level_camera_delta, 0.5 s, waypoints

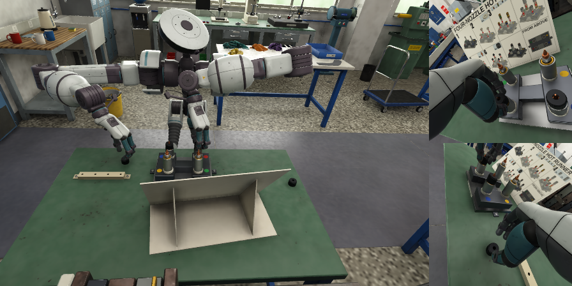R -349 652 813, 0 100 0, 81 0 -59, 39, tips 21 29 153, 34 88 155, 9 88 154. L -33 594 819, 1 100 0, -51 0 86, 22, tips 22 -38 152, 34 -80 154, 9 -81 154. Base. Camera 717, 4 58 81, 100 -6 0

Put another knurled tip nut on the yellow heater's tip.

R500500500500500500501t500500500i500500500m500500500 L502500501501611502485t501488496i499508498m500507498 B500499500
